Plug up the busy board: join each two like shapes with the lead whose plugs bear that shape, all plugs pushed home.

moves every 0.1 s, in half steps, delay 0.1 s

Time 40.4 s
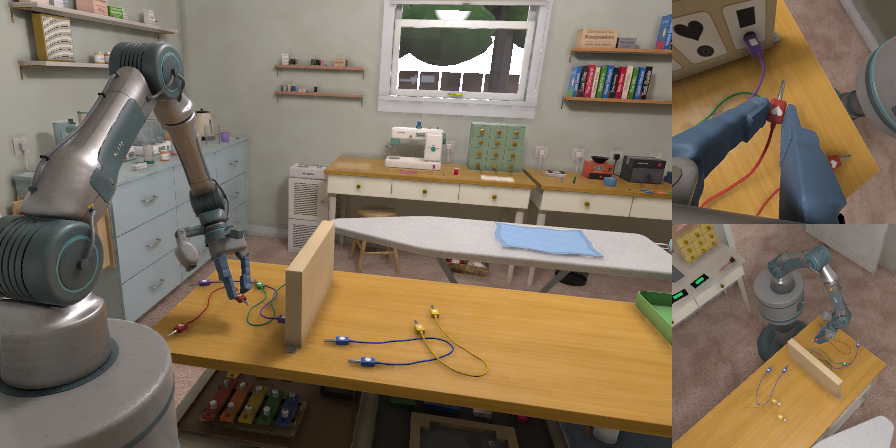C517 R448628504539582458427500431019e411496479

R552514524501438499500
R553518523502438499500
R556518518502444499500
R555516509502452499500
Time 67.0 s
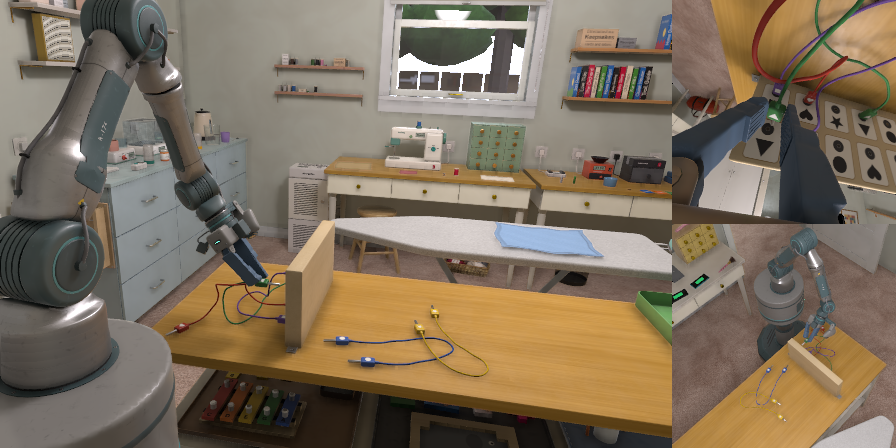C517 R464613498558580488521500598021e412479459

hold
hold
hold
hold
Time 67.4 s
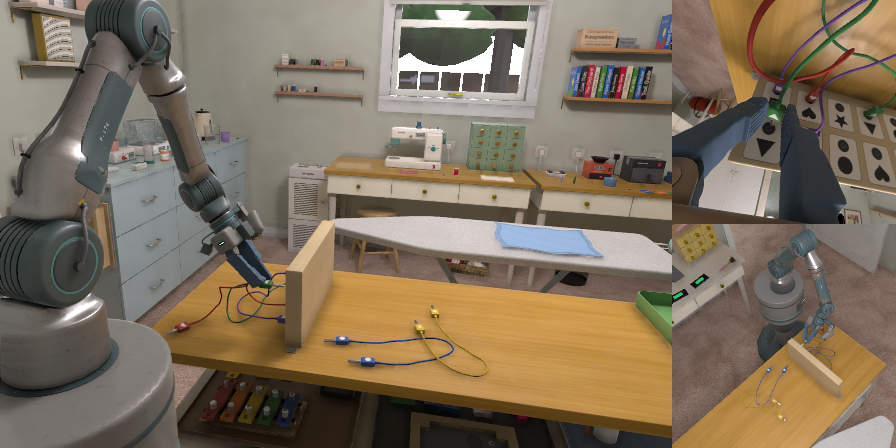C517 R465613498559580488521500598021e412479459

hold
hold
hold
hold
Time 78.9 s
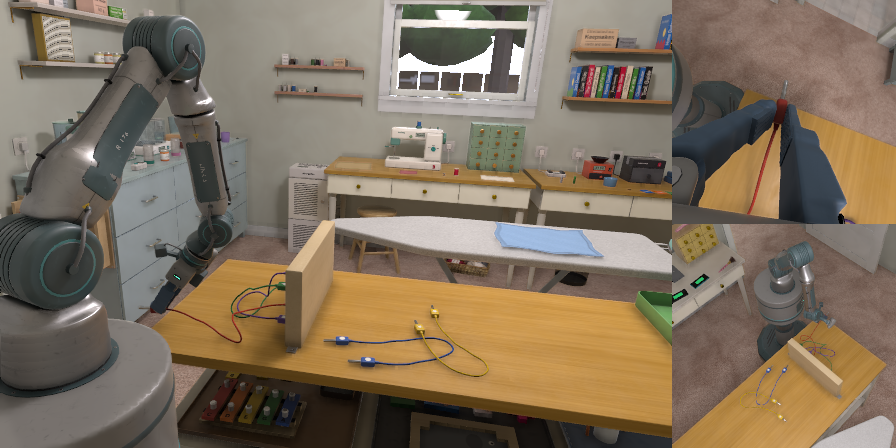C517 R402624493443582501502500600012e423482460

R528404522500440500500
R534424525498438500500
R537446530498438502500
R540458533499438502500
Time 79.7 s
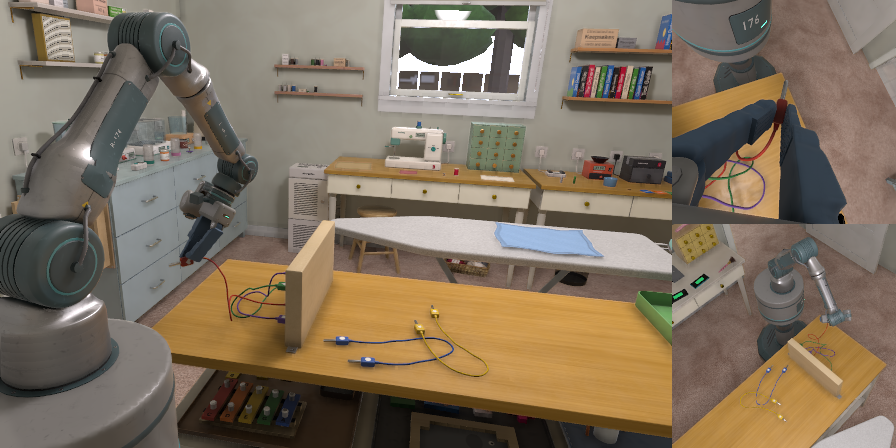C517 R418603506461582457426500567012e419486467

R547494538500438500500
R549496541500438500500
R550500540501438497500
R552502541501440497500
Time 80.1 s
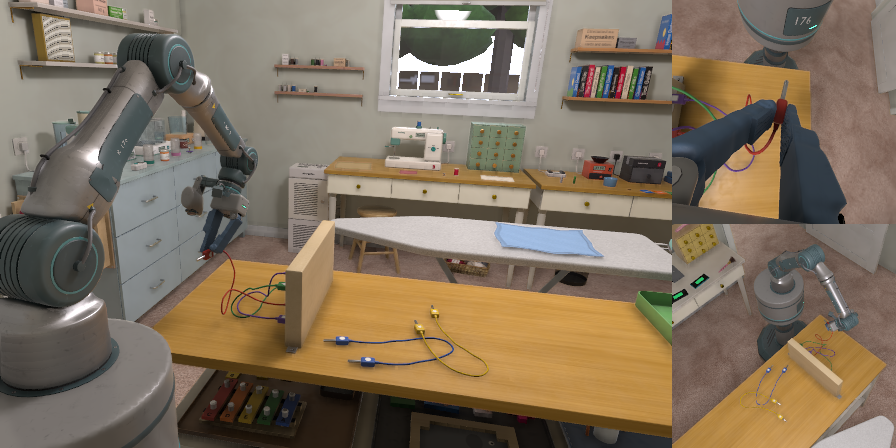C517 R429603515482582445404499530012e417494476

R550504541501438498500
R551506543500438500500
R552508544502438500500
R553508543502438498500
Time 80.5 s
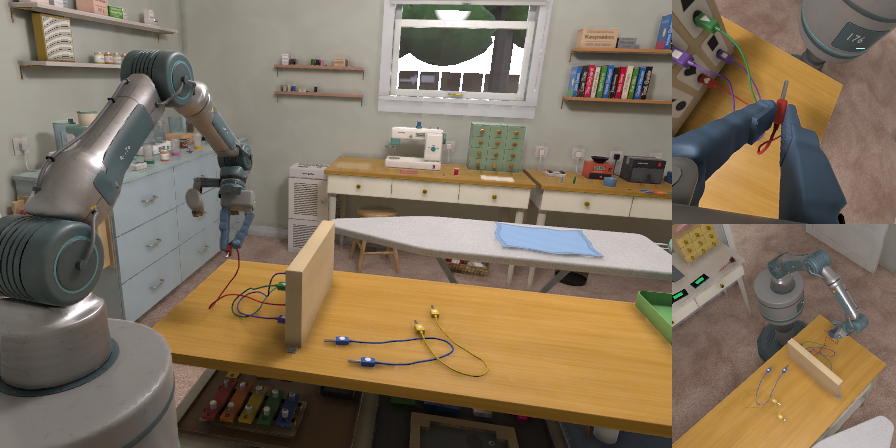C517 R439604524507582443401499487012e415500482

R553508542502438498500
R551510544500438498500
R553512543501438498500
R553512542501438498500
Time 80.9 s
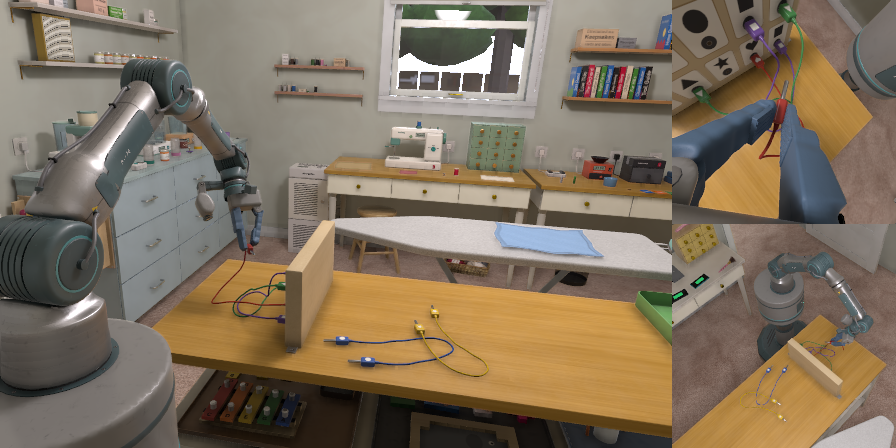C517 R450607533530582451415499447012e413504485

R553510539503438499500
R554512538503438500500
R554512537503438500500
R555514533502440499500
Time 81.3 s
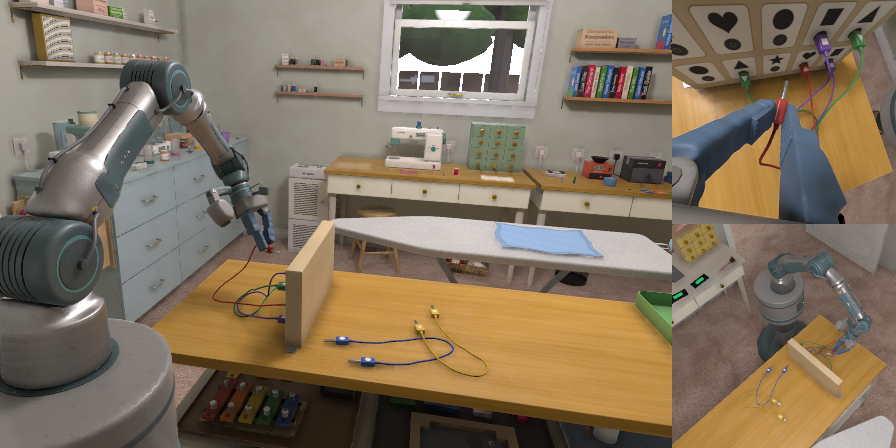C517 R462610541548582468446499416012e413503484

R552512526502446499500
R547510519502452499500
R538508509503464501500
R530508501502478501500
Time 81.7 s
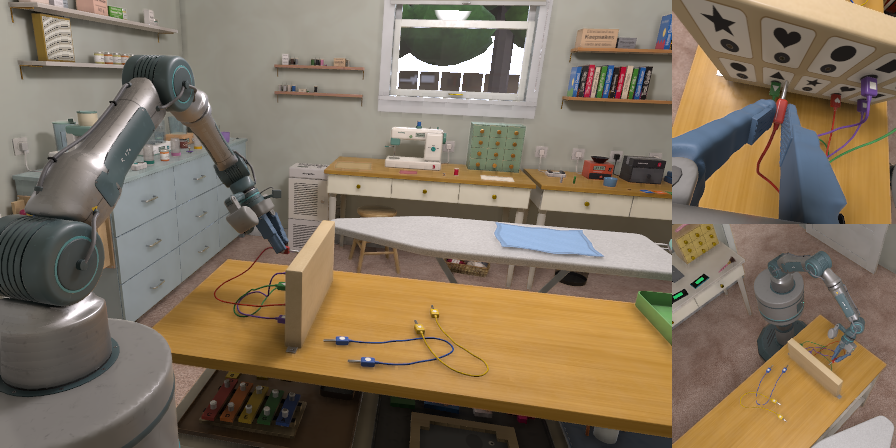C517 R471612546555582486476499403012e416500482

R522504497502490500500
R512500498
R504498497
hold
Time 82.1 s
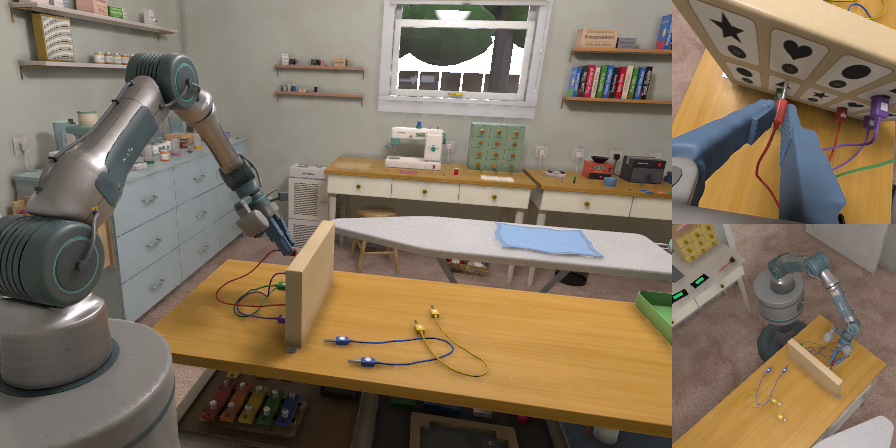C517 R475613546556582489481500402012e417500481

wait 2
R505496497
R514496497500502498500
R518498496
R515498495
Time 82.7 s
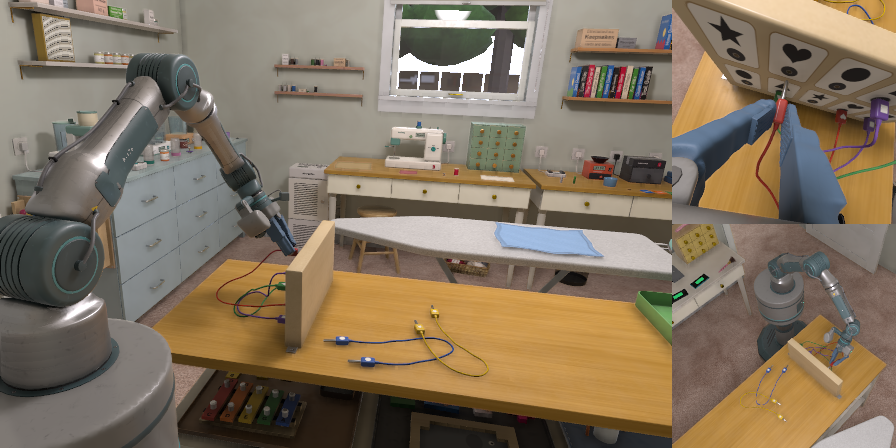C517 R477613546556582488480500402012e419501481

R513496493
R513496493
R515496495
R521496494
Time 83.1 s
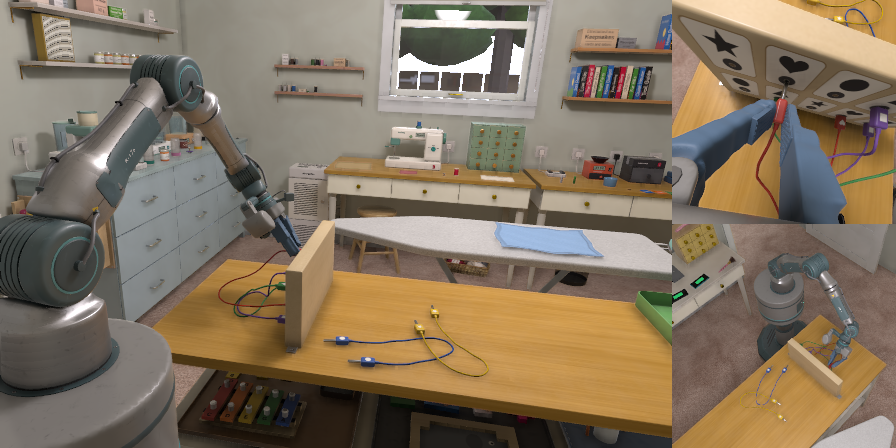C517 R480613545557582488480500402012e420501481

R525498493
R529498492500500498500
R527498492
R525498493
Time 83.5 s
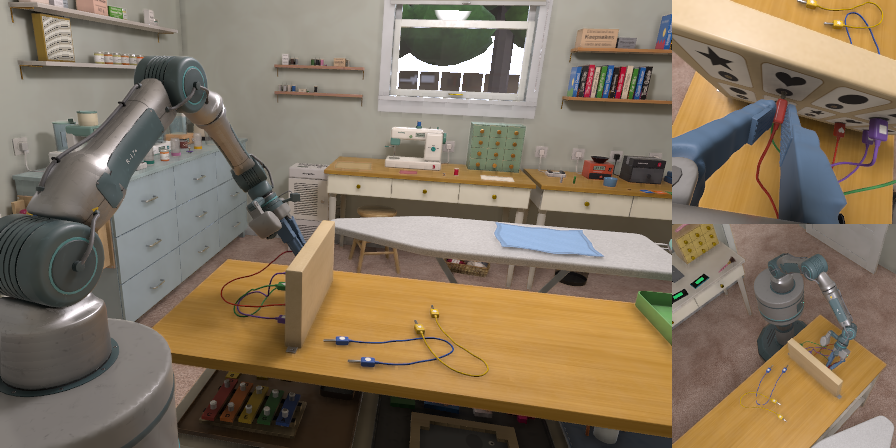C517 R484613544556582488480500402012e422501481

R525498493
R519498494
R513498495
hold
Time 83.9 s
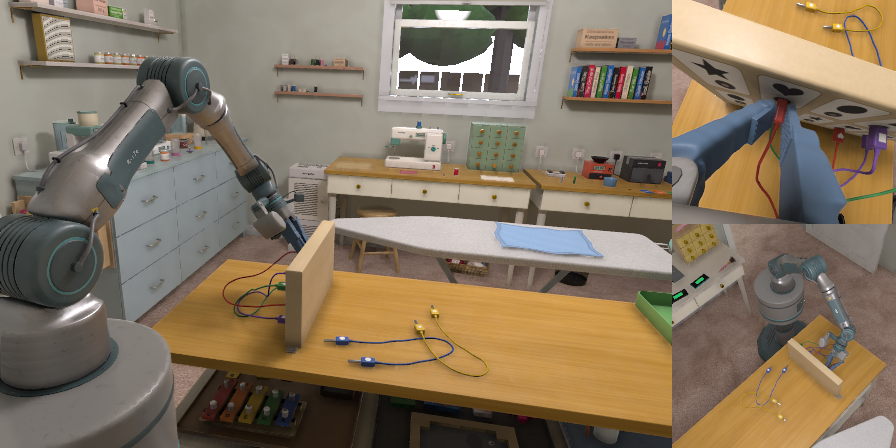C517 R486613544557582488480500402012e423502480

hold
R507498496
R502498498
R498496498
R496496499
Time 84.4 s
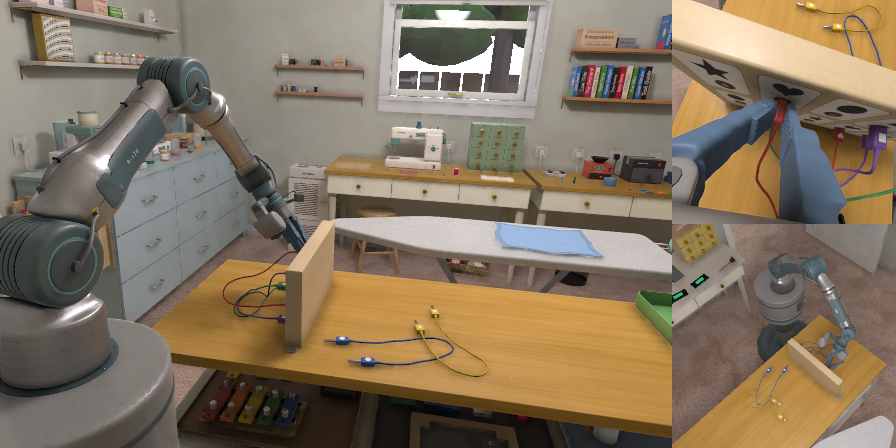C517 R486613544557582488480500402012e423502481

R495496497
hold
R495496497
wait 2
R496496499500500500516
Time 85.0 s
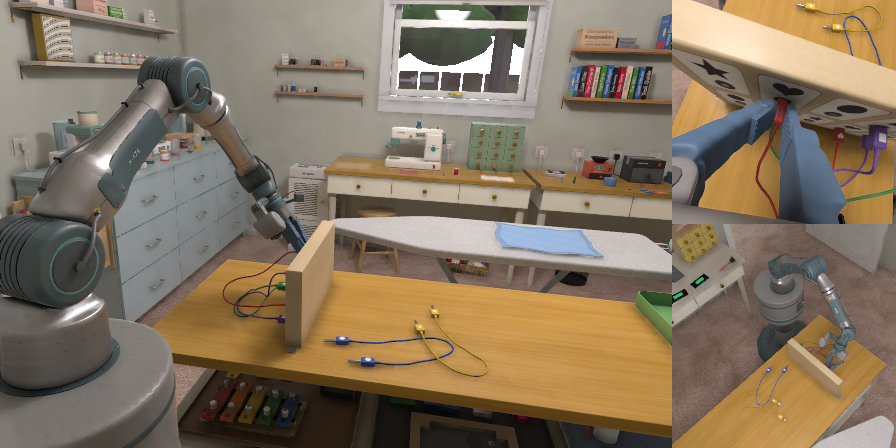C517 R486613544557581488480500402012e423501481

hold
hold
hold
hold
R498498498
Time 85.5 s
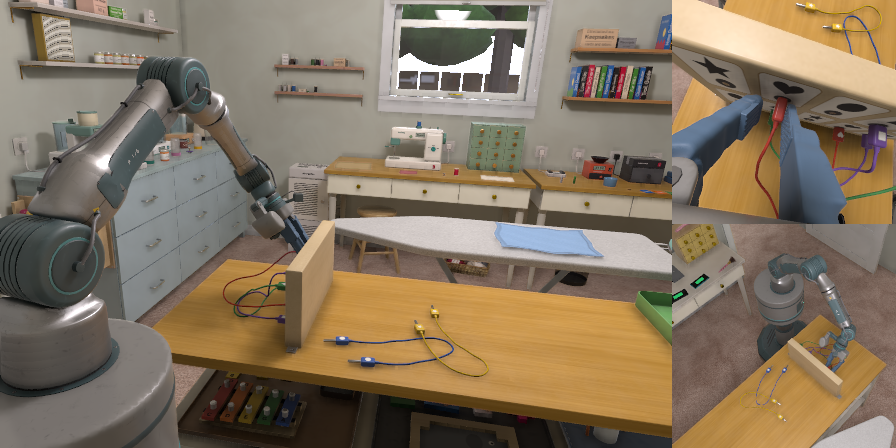C517 R485613544557581488480500402028e423502481

R495496497
R493492495
R489480494
R485462495502502502500
R483440497509506504500
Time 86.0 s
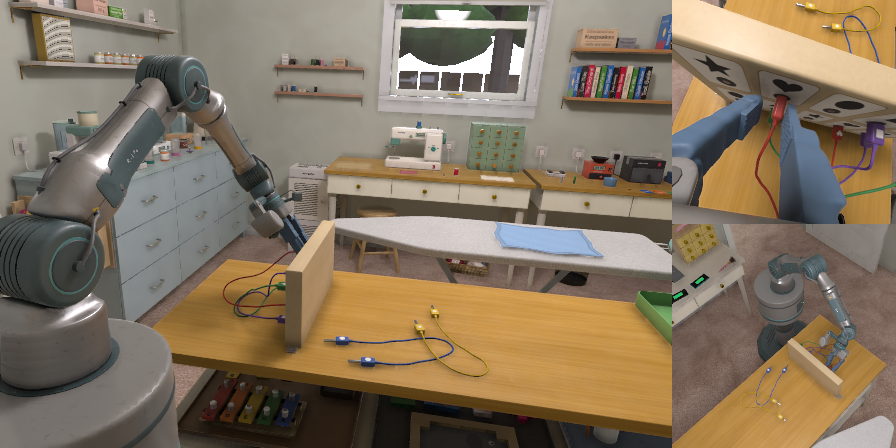C517 R484611544557581488480500402028e421499479

R483420497522516510500
R494412491534524514500
R507418483542532521500
R525436475542534524500
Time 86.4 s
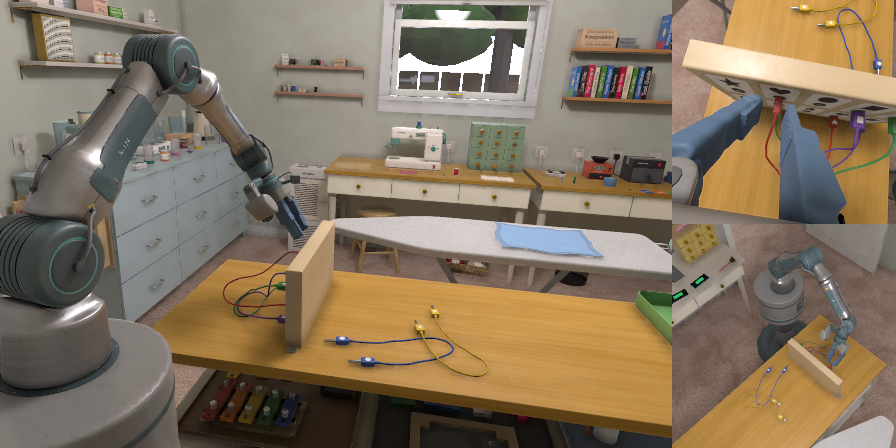C517 R482596543550587496468515407028e421487468

R538450472542536526500
R552464466540538527500
R561474459538538529500
R574486451537538532500
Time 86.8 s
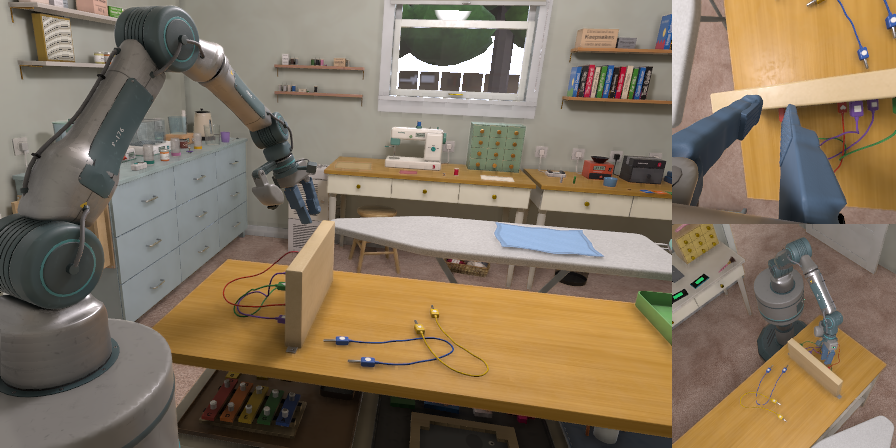C517 R490587537534593511441531425028e427481456

R585492447536538532500
R598498440533538532500
R605504435529534534500
R610510432526532533500
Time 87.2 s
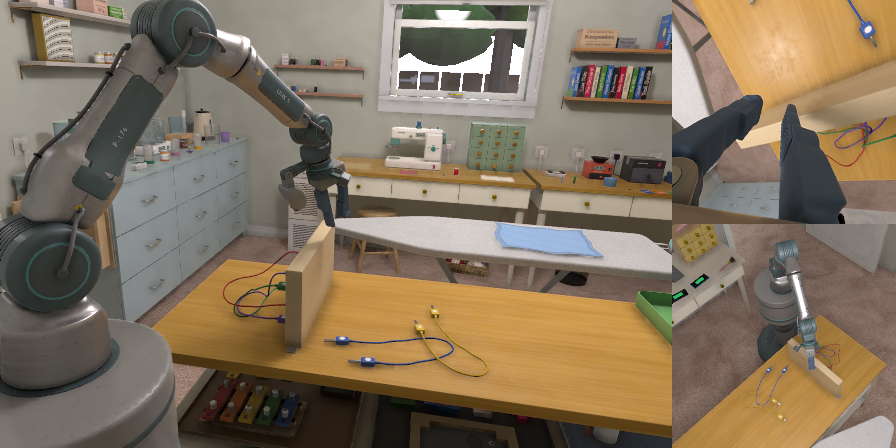C517 R509587527518595527417529452028e440482447

R611514432523528528500
R608520432520526526500
R607530434517524525500
R602546437515522523500
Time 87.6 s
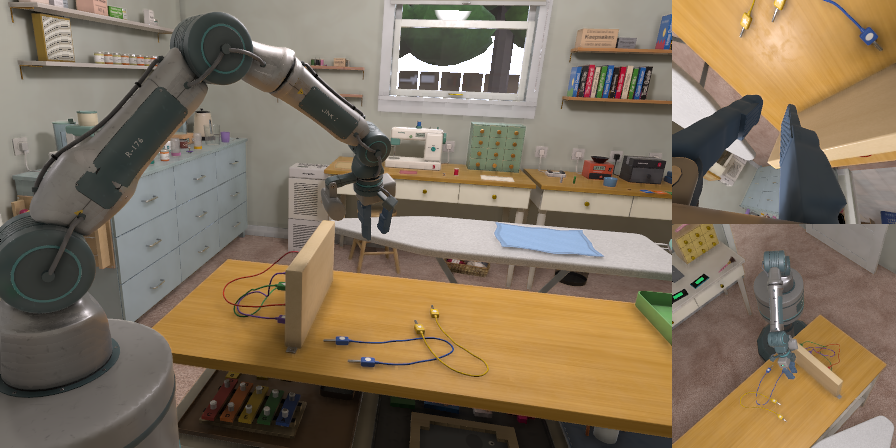C517 R531591513505592540405517473028e457491441

R595564441512518521500
R581584447511516520500
R565602457509514516500
R546610470506510509500
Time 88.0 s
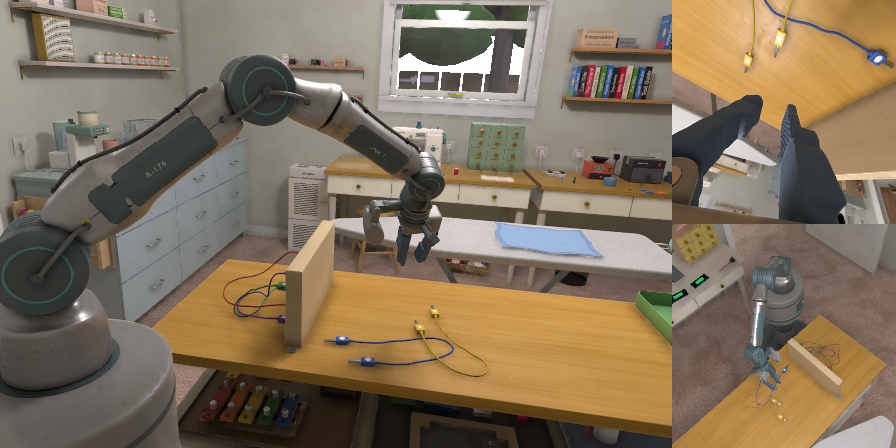C517 R550605502496588547401503486028e475508437

R527604482503506505500
R513584490
R505560494
R500538498
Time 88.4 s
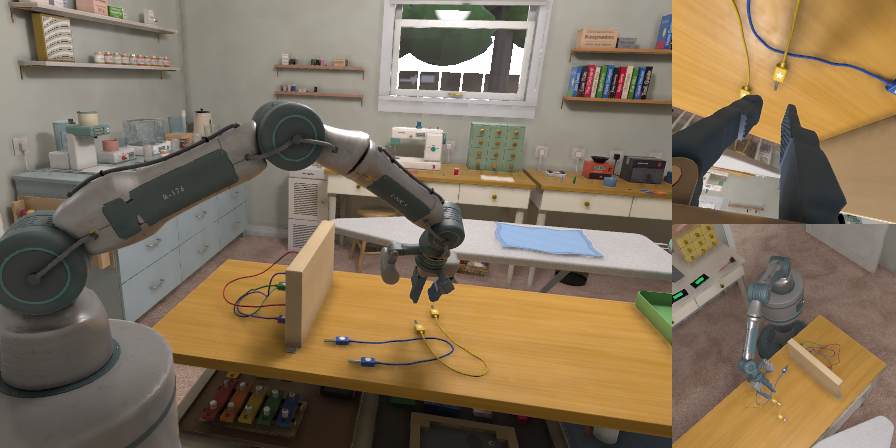C517 R555625499494587549401499489028e482521437

R498520498
hold
R498498498
hold
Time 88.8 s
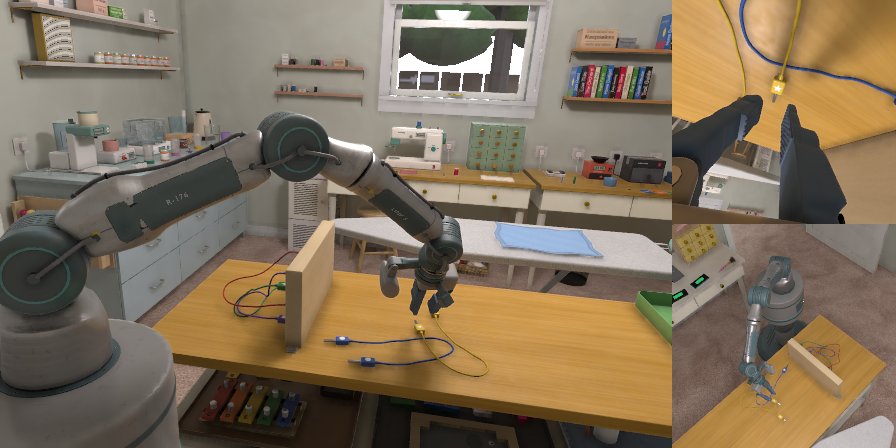C517 R555630498495587549401500490028e483522438

hold
hold
R500514502500502500500
R502532504498504500500
R499550506
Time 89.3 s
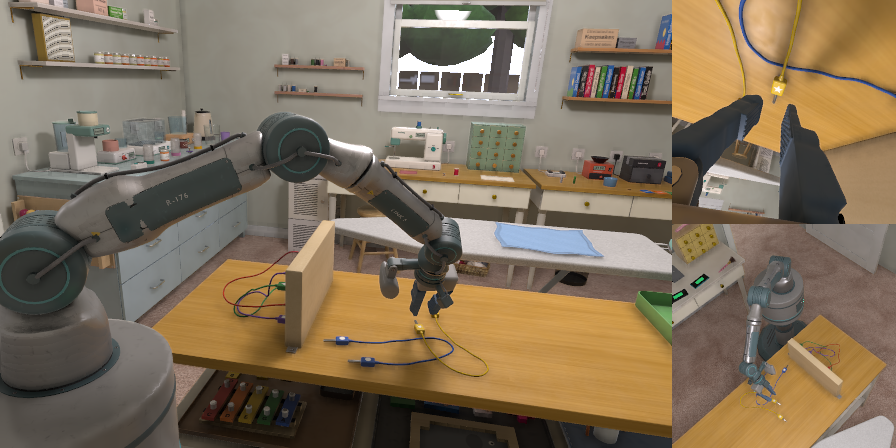C517 R555633499495587548400500491028e483524438

R500554504498502498500
R500548500
R500536498
R502518496500502500500
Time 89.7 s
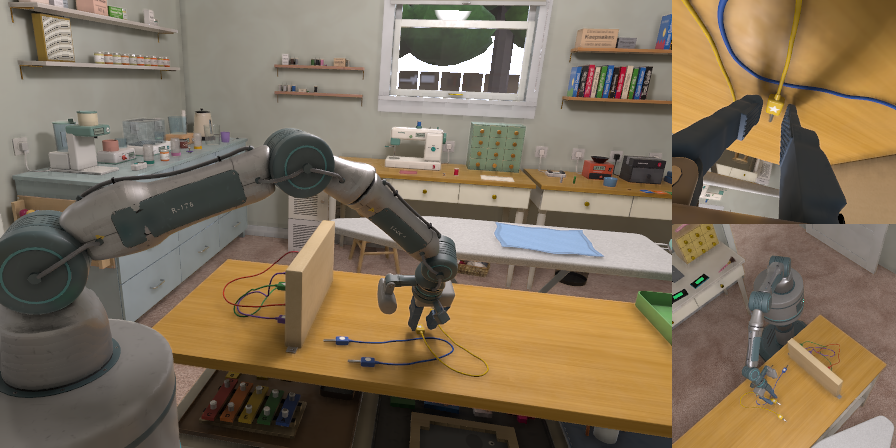C517 R556643500496588548400500492028e485531440

R504510498
R504500498500500500500
R502498498
R500498498500500500472
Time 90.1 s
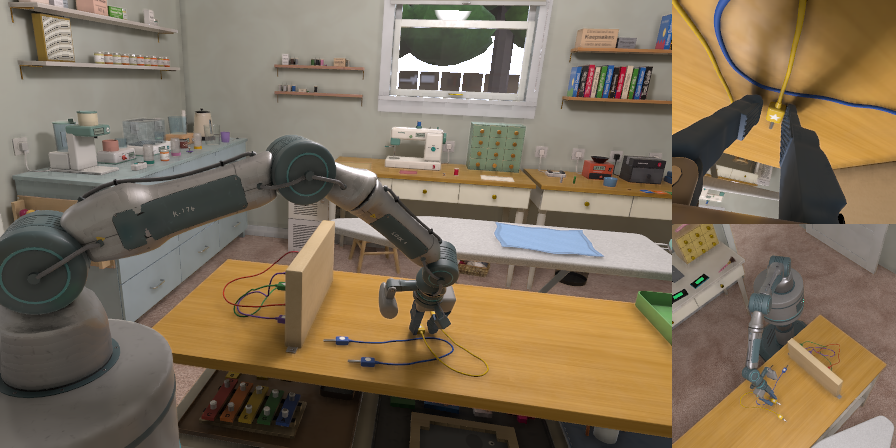C517 R557644500496588547400500492028e486533440

R500498498
hold
hold
hold
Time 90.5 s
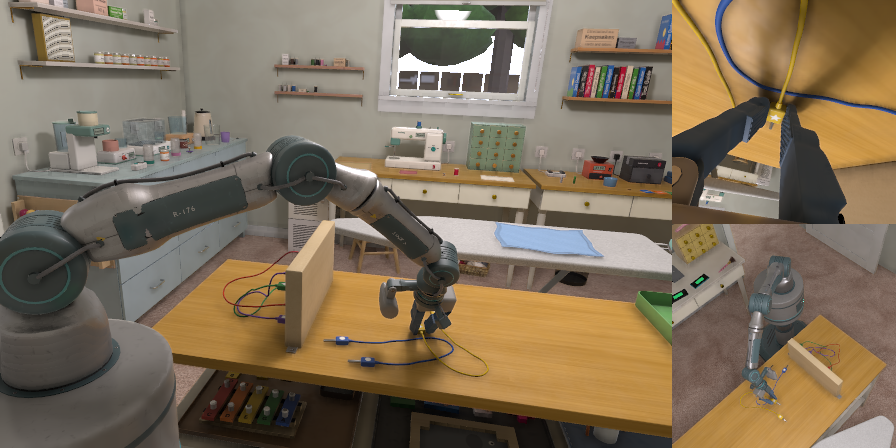C517 R557644500496588547400500492019e486533440

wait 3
R500476498502500498500
R500450500502500496500
R500416502503498492500
R498394506503498492500
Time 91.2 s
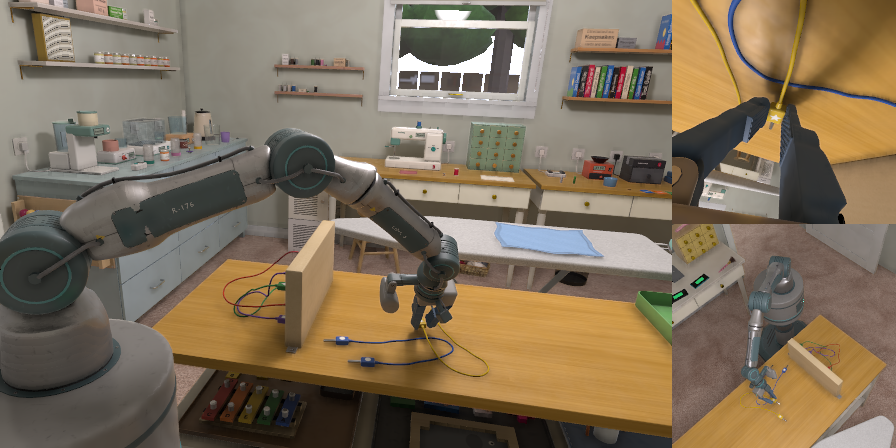C517 R557636500498587548400502492019e484526439

R501372512505498488500
R502362520505498487500
R505358529506496485500
R505360535506494483500
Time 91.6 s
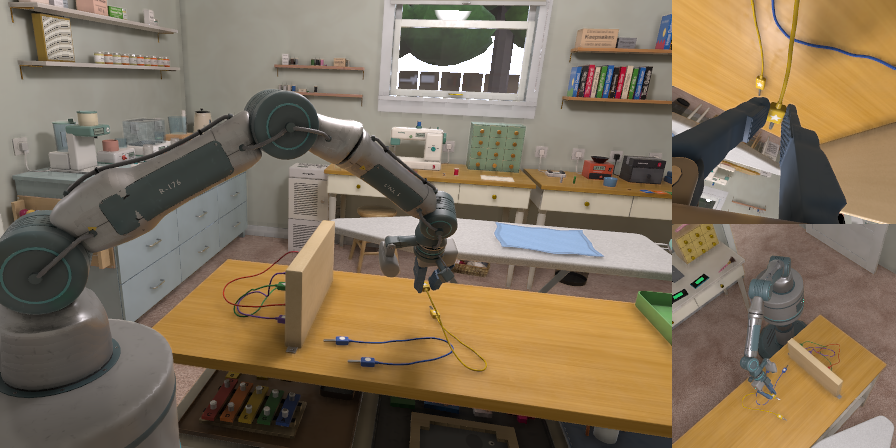C517 R558610504506586551401512491019e476510438

R509362542509494481500
R509362545510494480500
R511364548511496480500
R513364551511498480500
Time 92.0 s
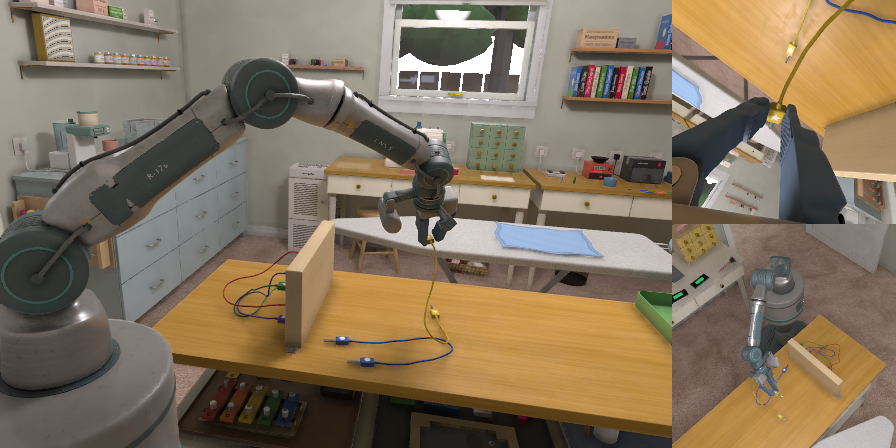C517 R560583514515581557404526488019e468500438

R516364553512500481500
R514364553513502481500
R514364550513506481500
R513366545513510483500
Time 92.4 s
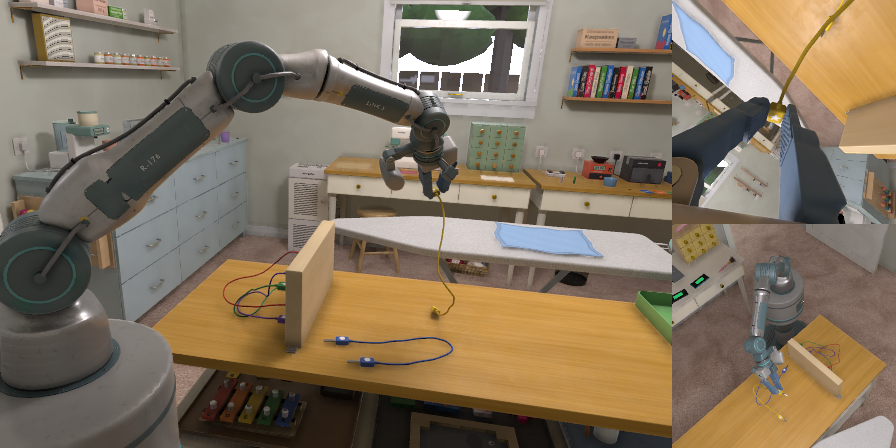C517 R564556525526574562408539492019e463495440

R509378538513510488500
R506400528512510492500
R504432517508508495500
R501456509506506496500
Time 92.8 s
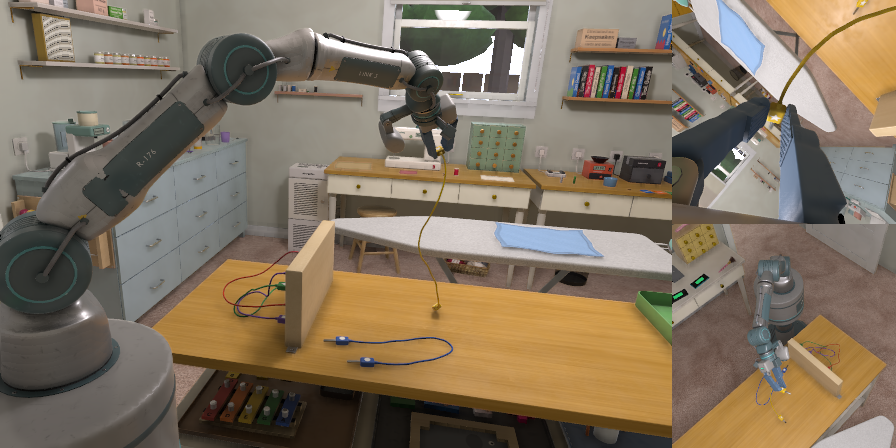C517 R566536531535568565411545501019e460493441

R499478502
hold
hold
R497498497
